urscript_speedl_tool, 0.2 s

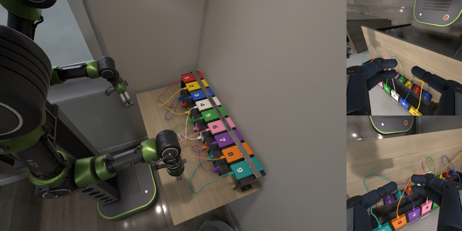R 14 720 255, 3 92 40, -29 -37 88, 25, tips 0 -22 129, 12 21 130, -12 21 131. L -223 710 568, 40 81 -42, -28 55 79, 25, tips 0 22 129, 12 -21 130, -12 -21 131. Base. Camera 910, 1 82 58, 100 -1 0

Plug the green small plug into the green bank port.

speedl(in_tool([-0.196, -0.098, 0.006, 0.32, 0.13, -0.04]), a=5) # right
rq_move(205) # right
set_thumb([0.000, 0.000, 0.000]) # right
set_index([0.000, 0.000, 0.000]) # right
set_middle([0.000, 0.000, 0.000]) # right
speedl(in_tool([0.000, 0.000, 0.000, 0.00, 0.00, 0.00]), a=5) # left
rq_move(204) # left
set_thumb([0.000, 0.000, 0.000]) # left
set_index([0.000, 0.000, 0.000]) # left
set_middle([0.000, 0.000, 0.000]) # left
set_base([0.000, 0.000, 0.00])
